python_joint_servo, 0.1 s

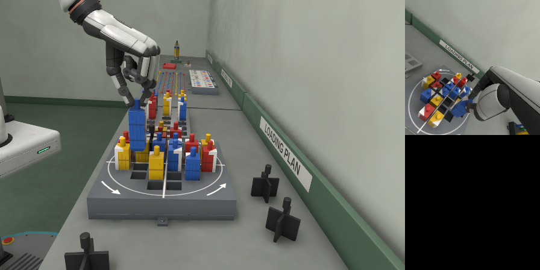R joints 6 -10 118 22 50 -69, 557 62 264, 5 5 -100, 86 50 7, 0, tips 21 50 176, 23 79 178, 9 64 89, -14 61 80, -31 59 72. Torso joints 461. Camera 907 -492 443, -29 88 -37, 94 34 7
arm.servo_j([0.097, -0.168, 2.058, 0.392, 0.869, -1.196])
arm.gripper.move(0.000)
arm.move_thumb(0.021, 0.050, 0.176)
arm.move_index(0.023, 0.079, 0.178)
arm.move_middle(0.009, 0.064, 0.089)
arm.move_ring(-0.014, 0.061, 0.080)
arm.move_little(-0.031, 0.059, 0.072)
torso.move(0.461)

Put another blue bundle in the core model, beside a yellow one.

arm.servo_j([0.098, -0.160, 2.069, 0.409, 0.851, -1.209])
arm.move_thumb(0.023, 0.065, 0.172)
arm.move_index(0.025, 0.064, 0.172)
arm.move_ring(-0.014, 0.061, 0.079)
arm.move_little(-0.030, 0.059, 0.072)
